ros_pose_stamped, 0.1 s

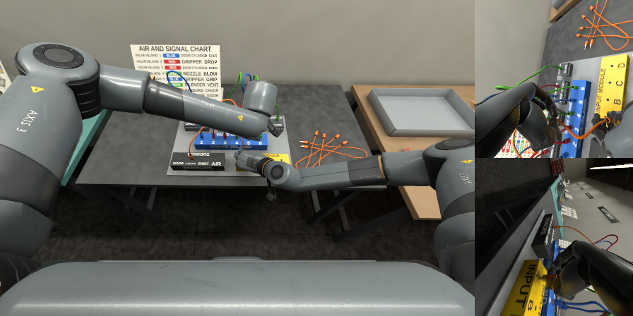R 513 -34 90, 68 -2 -74, 21 96 16, 5, tips 16 37 123, 24 58 125, 6 60 125, -13 53 121. L 571 -28 223, 9 46 -88, -84 50 18, 0, tips 18 -38 108, 24 -52 109, 6 -45 63, -14 -43 56. Base. Head 0 57. Camera 120 0 713, 54 0 -84, 0 -100 0
right_pose: {position: {x: 0.5128, y: -0.0338, z: 0.0902}, orientation: {x: 0.127, y: 0.923, z: 0.038, w: 0.362}}
right_gripper: {position: 0.0051}
right_thumb: {thumb_x: 0.0160, thumb_y: 0.0372, thumb_z: 0.1226}
right_index: {index_x: 0.0245, index_y: 0.0579, index_z: 0.1249}
right_middle: {middle_x: 0.0056, middle_y: 0.0596, middle_z: 0.1248}
right_ring: {ring_x: -0.0131, ring_y: 0.0528, ring_z: 0.1213}
left_pose: {position: {x: 0.5707, y: -0.0285, z: 0.2230}, orientation: {x: -0.461, y: 0.854, z: 0.188, w: 0.154}}
left_gripper: {position: 0.0000}
left_thumb: {thumb_x: 0.0178, thumb_y: -0.0377, thumb_z: 0.1080}
left_index: {index_x: 0.0244, index_y: -0.0521, index_z: 0.1090}
left_middle: {middle_x: 0.0056, middle_y: -0.0450, middle_z: 0.0630}
left_ring: {ring_x: -0.0135, ring_y: -0.0426, ring_z: 0.0562}
base: {forward: 0.0000, left: 0.0000, turn_left: 0.000}
head: {pan: -0.001, tilt: 0.999}

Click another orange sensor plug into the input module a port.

right_pose: {position: {x: 0.5120, y: -0.0346, z: 0.0862}, orientation: {x: 0.127, y: 0.923, z: 0.038, w: 0.360}}
right_gripper: {position: 0.0000}
right_thumb: {thumb_x: 0.0240, thumb_y: 0.0703, thumb_z: 0.1055}
right_index: {index_x: 0.0225, index_y: 0.0356, index_z: 0.1147}
right_middle: {middle_x: 0.0056, middle_y: 0.0454, middle_z: 0.1180}
right_ring: {ring_x: -0.0134, ring_y: 0.0531, ring_z: 0.1213}
left_pose: {position: {x: 0.5702, y: -0.0280, z: 0.2212}, orientation: {x: -0.461, y: 0.854, z: 0.187, w: 0.154}}
left_gripper: {position: 0.0006}
left_thumb: {thumb_x: 0.0177, thumb_y: -0.0443, thumb_z: 0.1050}
left_index: {index_x: 0.0236, index_y: -0.0470, index_z: 0.1058}
left_middle: {middle_x: 0.0056, middle_y: -0.0451, middle_z: 0.0629}
left_ring: {ring_x: -0.0134, ring_y: -0.0426, ring_z: 0.0562}
